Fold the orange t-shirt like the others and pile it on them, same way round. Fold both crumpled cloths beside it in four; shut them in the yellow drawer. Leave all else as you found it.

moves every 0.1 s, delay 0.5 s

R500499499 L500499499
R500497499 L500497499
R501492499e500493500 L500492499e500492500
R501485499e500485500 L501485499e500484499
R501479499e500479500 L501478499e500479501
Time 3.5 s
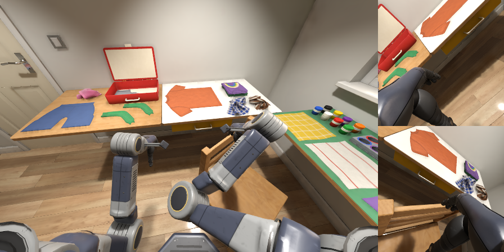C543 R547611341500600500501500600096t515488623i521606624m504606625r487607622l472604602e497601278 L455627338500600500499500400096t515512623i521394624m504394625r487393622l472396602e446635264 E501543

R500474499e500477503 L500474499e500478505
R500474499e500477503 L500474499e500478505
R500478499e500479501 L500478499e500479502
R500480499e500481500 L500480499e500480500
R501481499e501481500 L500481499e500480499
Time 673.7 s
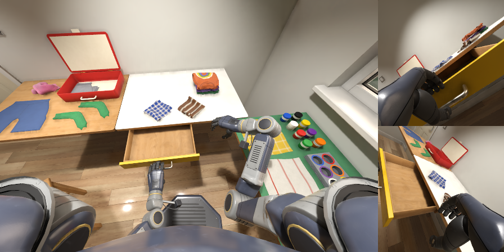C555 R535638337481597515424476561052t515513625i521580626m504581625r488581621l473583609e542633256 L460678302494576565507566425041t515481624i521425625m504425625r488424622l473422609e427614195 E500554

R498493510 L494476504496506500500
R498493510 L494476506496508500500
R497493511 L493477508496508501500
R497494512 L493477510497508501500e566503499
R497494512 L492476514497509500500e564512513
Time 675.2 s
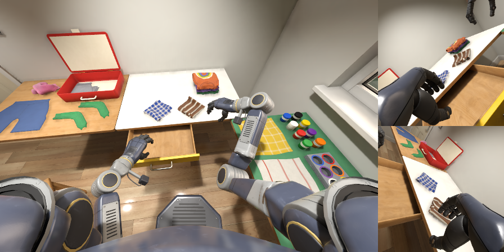C555 R531627357481597515424476561052t515513625i521580626m504581625r488581621l473583609e537625278 L448638318512589544476545414041t515482624i521425625m504425625r488424622l473422609e457621203 E500554

R500500500
hold
R500500500
R500500500 L501500499
hold
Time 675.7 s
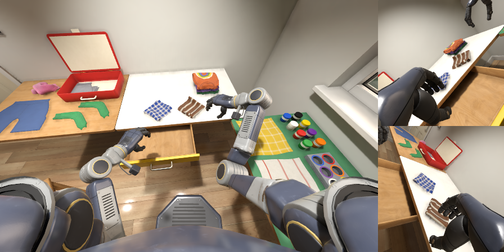C555 R530626360481597515424476561052t515513625i521580626m504581625r488581621l473583609e537623281 L445634322513591540471542414041t515482624i521425625m504425625r488424622l473422609e454628214 E500554

hold
hold
R500502499e498502501 L500502499e501504502
R500509499e498509501 L500509499e501511502
R500517499e499517500 L500517499e500518501
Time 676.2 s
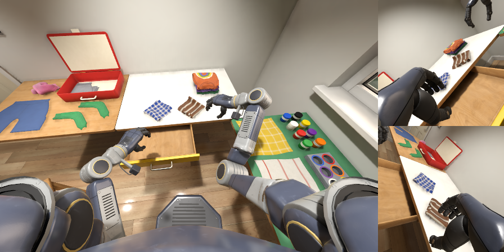C555 R530626361481597515424476561052t515513625i521580626m504581625r488581621l473583609e537623280 L446634322513591540471542414041t515482624i521425625m504425625r488424622l473422609e454627214 E500554

R500523499e500521499 L500523499e500521500
R500526499e501523497 L500527499e500521498
R500524499e501522499 L500524499e500521499
R500520499e500521500 L500520499e500521501
R500519499e500520500 L500519499e500521501
R500517499e499519502 L500517499e499521502
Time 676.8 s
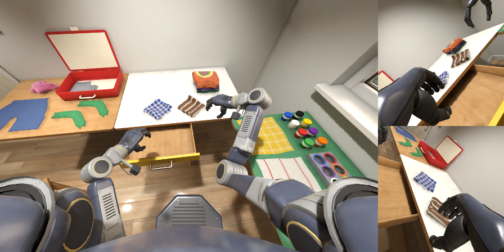C555 R530626361481597515424476561052t515513625i521580626m504581625r488581621l473583609e536623281 L446634322513591540471542414041t515482624i521425625m504425625r488424622l473422609e454627214 E500554

R500510499e499515504 L500510499e499519504
hold
hold
hold
hold
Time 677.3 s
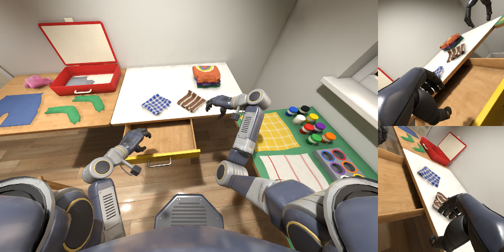C555 R530628361481597515424476561052t515513625i521580626m504581625r488581621l473583609e536623280 L446636322513591540471542414041t515482624i521425625m504425625r488424622l473422609e455627213 E500554

hold
L491495516499503500500t500495500i500504500m500505500r500505500l500505500
L482490532497505501500
L479488538496506502500t500499500i500501500m500501500
L481489537496506502500t500493499i500503500m500501500
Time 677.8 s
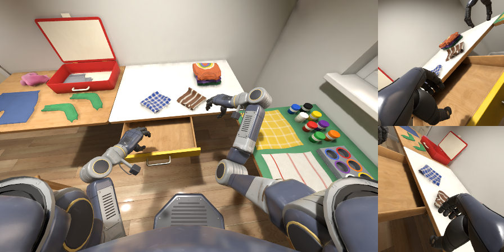C555 R530626361481597515424476561052t515513625i521580626m504581625r488581621l473583609e536623281 L446634322513591540471542414041t515482624i521425625m504425625r488424622l473422609e455628214 E500554

L482490534497506502500t500499500i500501500m500501500
L484490532497506502500t500494499i500503500m500503500
L486492531497506502500t500502500i500499500m500501500
L489494531497506502500i500500501
L493496529496505502500t500503501i500499500
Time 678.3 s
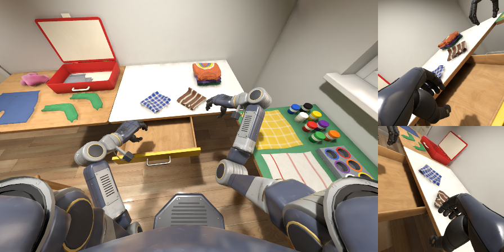C555 R530626361481597515424476561052t515513625i521580626m504581625r488581621l473583609e536623281 L440631333515592535465538415034t515478624i521429625m504429625r488429622l473427609e448634235 E500554

L496496527497505502500
L499498525498504502500
L501500524499502501500
L502501524500502501500
L502501523500502501500
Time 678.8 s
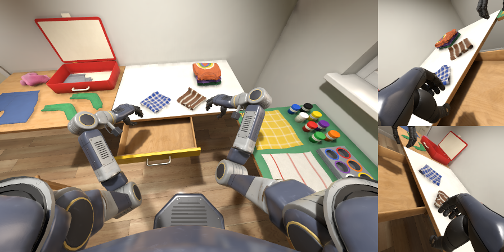C555 R530626361481597515424476561052t515513625i521580626m504581625r488581621l473583609e536623280 L431627351515595527453531417030t515475624i521430625m504430625r488429622l473427609e439631264 E500554

L502501522499501501500
L502502521499501501500
L502504520500502501500
L502505520500502501500
L503506519499502501500
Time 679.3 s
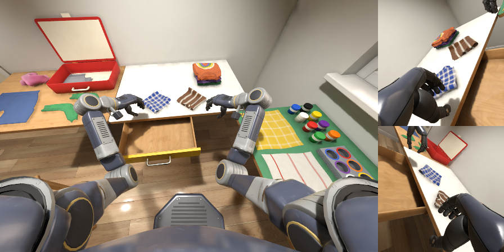C555 R530626361481597515424476561052t515513625i521580626m504581625r488581621l473583609e536623280 L431626364515596522448526419032t515477624i521429625m504430625r488429622l473427609e435625277 E500554

L503506518
L503507517500501500500
L504509516500502501500
L504510515499502501500
L504510513
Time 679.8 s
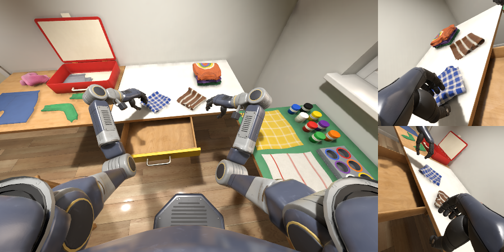C555 R530626360481597515424476561052t515513625i521580626m504581625r488581621l473583609e536623280 L431629377514597520444524421032t515477624i521429625m504430625r488429622l473427609e433620286 E500554

L503506507500501501500
hold
L500499499500500500500
hold
hold
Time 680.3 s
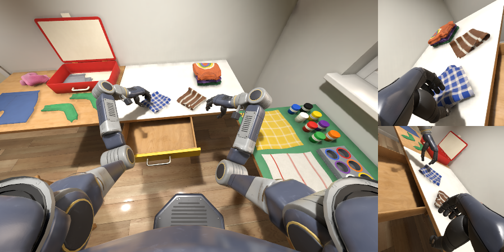C555 R530626360481597515424476561052t515513625i521580626m504581625r488581621l473583609e536623280 L433634387513598517441521422032t515477624i521429625m504430625r488429622l473427609e432615292 E500554

hold
hold
L501499498
L501498498
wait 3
L500505499
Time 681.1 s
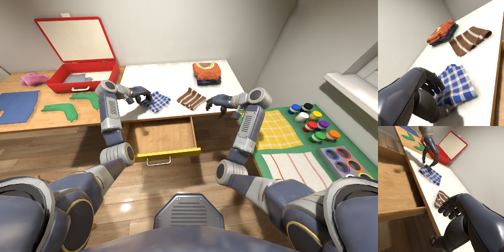C555 R530626360481597515424476561052t515513625i521580626m504581625r488581621l473583609e536623280 L434635389513598516440521423032t515477624i521429625m504430625r488429622l473427609e432613293 E500554

L500511499
L500513499
L500511499
L501508499
L501507499
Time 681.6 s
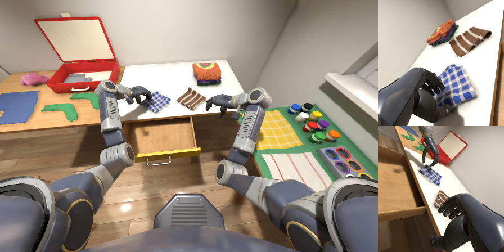C555 R530626360481597515424476561052t515513625i521580626m504581625r488581621l473583609e536623280 L434635389513598516440521423032t515477624i521429625m504430625r488429622l473427609e432614293 E500554

L500506499
L500505499
L500504499
L501503499
hold
